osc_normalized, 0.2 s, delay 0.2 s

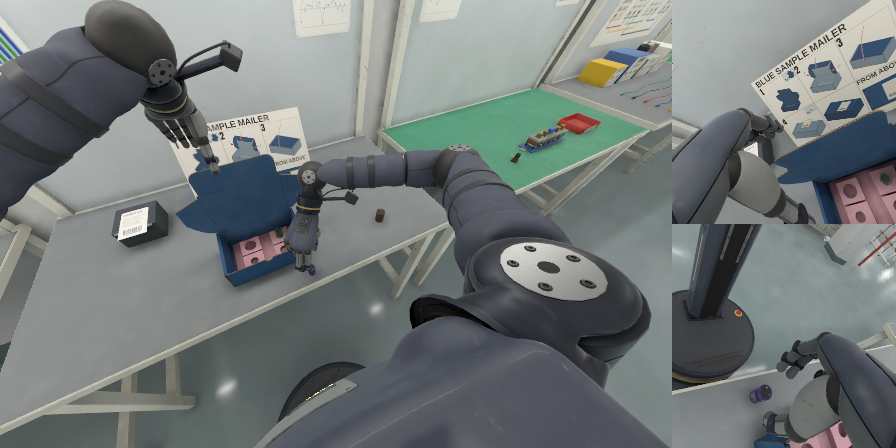R 414 -162 881, 0 0 -100, -64 77 0, 48, tips 14 15 125, 23 78 126, 6 78 126, -10 40 66, -21 39 59. L 587 -46 1156, 0 0 -100, -100 0 0, 96, tips 15 12 123, 21 -106 124, 4 -106 125, -13 -107 122, -28 -104 102. Base. Camera 113 -43 1421, 52 -35 -78, -56 -83 0

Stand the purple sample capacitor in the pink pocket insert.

[-0.028, 0.027, -0.120, 0.000, 0.000, 0.000, 0.56, 0.000, 0.050, 0.000, 0.000, -0.057, 0.000, 0.000, -0.057, 0.000, 0.000, 0.000, 0.000, 0.000, 0.000, 0.000, 0.000, 0.000, 0.000, 0.000, 0.000, 0.000, -1.00, 0.000, 0.000, 0.000, 0.000, 0.000, 0.000, 0.000, 0.000, 0.000, 0.000, 0.000, 0.000, 0.000, 0.000, 0.000, 0.000, 0.000, 0.000]
